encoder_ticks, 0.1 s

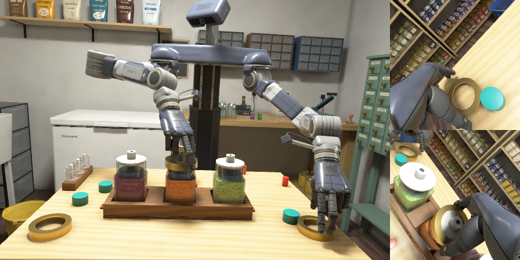R joints 40 94 -98 88 77 -48 31, 582 -122 964, -1 1 -100, 91 42 0, 89, tips 15 -5 124, 24 101 126, 6 96 125, -10 40 66, -21 40 59. L joints 32 62 -63 55 51 -56 1, 687 226 863, 0 0 -100, -97 25 0, 96, tips 15 12 123, 24 -106 124, 6 -106 125, -10 -40 66, -21 -40 59. Torso joints 569. Base. Camera 1277 -132 1187, -98 6 -19, 5 100 5
2503,3123,932,3050,2928,1498,2395,89,15,-5,124,24,101,126,6,96,125,-10,40,66,-21,40,59,2407,2754,1336,2671,2633,1406,2056,96,15,12,123,24,-106,124,6,-106,125,-10,-40,66,-21,-40,59,569,0,0,2048

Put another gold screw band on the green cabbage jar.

2484,3136,918,3074,2839,1454,2587,69,17,38,122,23,85,129,6,78,124,-10,40,63,-21,40,57,2407,2754,1336,2671,2632,1406,2056,96,15,12,123,24,-105,124,6,-106,125,-10,-40,66,-21,-40,59,570,0,0,2048
